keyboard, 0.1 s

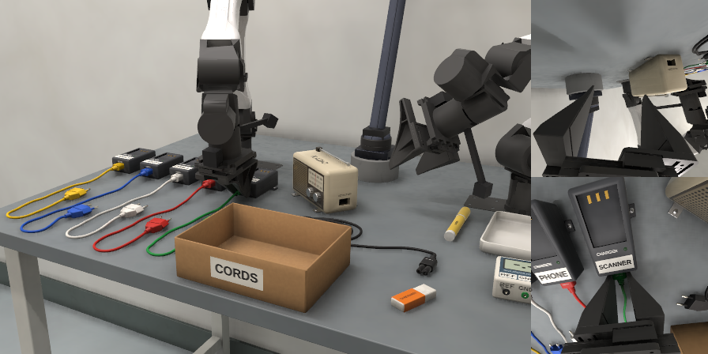R -47 373 1025, 4 100 9, 87 1 -49, 19. L 254 317 990, -62 57 54, -77 -32 -55, 75. Camera 1169, 0 32 95, 100 1 0

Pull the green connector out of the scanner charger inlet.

R> a1 s1 x10
